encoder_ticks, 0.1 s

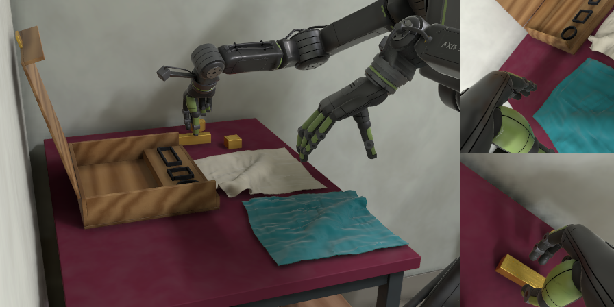R joints 50 39 -47 70 21 -103 104, 545 -432 43, 0 0 -100, 1 -100 0, 36, tips 15 21 124, 24 71 125, 6 74 125, -10 40 66, -21 39 59. L joints 85 49 -90 135 50 -77 73, 403 111 173, 0 0 -100, -96 29 0, 96, tips 15 12 123, 21 -106 124, 4 -106 125, -13 -107 122, -28 -104 102. Torso joints 433. Base. Camera 832 965 546, -25 -89 -37, -96 26 1
2620,2491,1511,2848,2290,873,3226,36,15,21,124,24,71,125,6,74,125,-10,40,66,-21,39,59,3021,2611,1021,3580,2617,1178,2877,96,15,12,123,21,-106,124,4,-106,125,-13,-107,122,-28,-104,102,433,0,0,2048

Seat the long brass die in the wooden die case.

2609,2483,1509,2831,2283,893,3231,30,15,28,123,24,68,124,6,70,124,-10,40,65,-21,39,59,3021,2611,1021,3580,2617,1177,2877,96,15,12,123,21,-106,124,4,-106,125,-13,-107,122,-28,-104,102,433,0,0,2048
